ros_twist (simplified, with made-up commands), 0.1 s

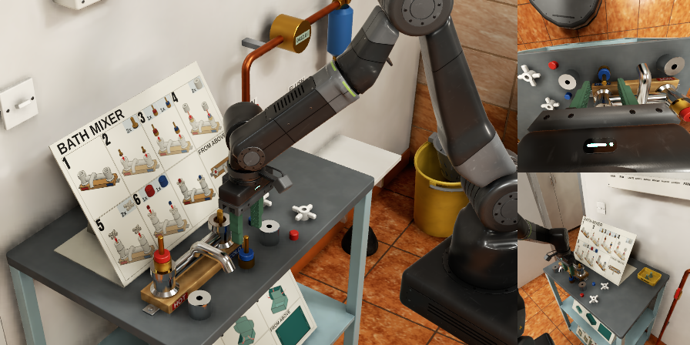R 393 324 90, 0 0 -100, -18 98 0, 50. Base. Camera -501 1161 1046, 59 -58 -56, -70 -72 0

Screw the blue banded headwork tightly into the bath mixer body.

twist: {linear: {x: 0.002, y: -0.003, z: -0.137}, angular: {x: 0.00, y: 0.00, z: 0.00}}
gripper: {position: 0.050}
cmd_vel: {linear: {x: 0.000, y: 0.000}, angular: {z: 0.00}}
